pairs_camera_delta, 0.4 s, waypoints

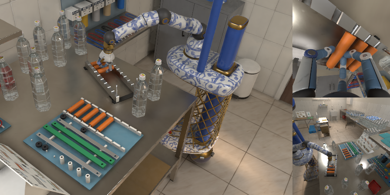R -260 -186 1920, -22 61 76, -54 -72 43, 20, tips 0 -26 146, 6 12 141, -8 12 141. Base. Camera 1200, 9 -75 -66

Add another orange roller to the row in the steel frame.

position x=+0 y=-1 z=-1 rotation rx=-0.3 ry=+0.3 rz=-0.4 grip=+33 thumb thumb_x=+0 thumb_y=-5 thumb_z=+0 index index_x=+25 index_y=+5 index_z=+6 middle middle_x=-24 middle_y=+5 middle_z=+6 | base forward=+0 left=+0 turn_left=+0.0
